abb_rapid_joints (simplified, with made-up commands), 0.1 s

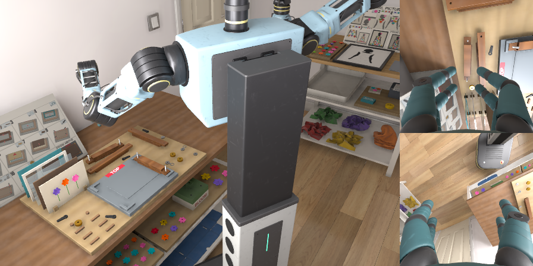R joints 20 115 -13 126 -66 83 118, 341 -370 424, 0 0 -100, 0 100 0, 112, tips 19 -66 131, 19 66 131, -19 66 131, -19 -66 131. L joints 40 30 -23 66 37 -98 27, 552 346 187, 0 0 -100, -94 -35 0, 35, tips 19 26 131, 19 -25 131, -19 -25 131, -19 25 131. Torso joints 830. Base. Camera -734 470 904, 76 -34 -55, -43 -90 -4
T_ROB_R: MoveAbsJ [20.1,115.0,-13.0,126.4,-65.9,83.0,117.6], v10, fine, tool0;
T_ROB_R: g_MoveTo 111.7;
T_ROB_R: Set_thumb [18.6,-65.9,131.1];
T_ROB_R: Set_index [18.6,65.8,131.2];
T_ROB_R: Set_middle [-18.6,65.8,131.2];
T_ROB_R: Set_ring [-18.6,-65.8,131.2];
T_ROB_L: MoveAbsJ [40.0,29.8,-22.9,66.2,37.3,-98.1,26.5], v10, fine, tool0;
T_ROB_L: g_MoveTo 34.7;
T_ROB_L: Set_thumb [18.6,25.6,130.7];
T_ROB_L: Set_index [18.6,-25.4,131.3];
T_ROB_L: Set_middle [-18.6,-25.1,131.2];
T_ROB_L: Set_ring [-18.6,24.7,130.9];
Set_torso [829.7];
Set_base [0.0,0.0,0.0];

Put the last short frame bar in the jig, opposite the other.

T_ROB_R: MoveAbsJ [20.3,115.1,-13.5,126.6,-66.0,82.7,117.6], v20, fine, tool0;
T_ROB_R: Set_thumb [18.6,-65.8,131.2];
T_ROB_R: Set_index [18.6,65.7,131.2];
T_ROB_R: Set_middle [-18.6,65.7,131.2];
T_ROB_R: Set_ring [-18.6,-65.7,131.2];
T_ROB_L: MoveAbsJ [40.0,29.7,-23.0,65.9,37.2,-97.8,26.5], v20, fine, tool0;
T_ROB_L: g_MoveTo 35.0;
T_ROB_L: Set_thumb [18.6,25.8,130.6];
T_ROB_L: Set_index [18.6,-25.3,131.3];
T_ROB_L: Set_middle [-18.6,-24.9,131.2];
T_ROB_L: Set_ring [-18.6,24.6,130.9];
Set_base [-0.1,0.1,0.0];
